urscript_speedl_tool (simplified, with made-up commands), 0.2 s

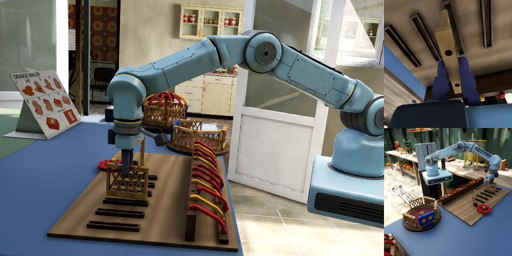R -140 280 782, 0 100 0, 14 0 99, 14. Base. Camera 393, 2 21 98, 100 -7 0

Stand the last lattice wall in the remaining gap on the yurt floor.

speedl(in_tool([-0.045, 0.219, -0.071, 0.00, 0.01, 0.16]), a=5)
rq_move(255)
set_base([0.000, 0.000, 0.00])
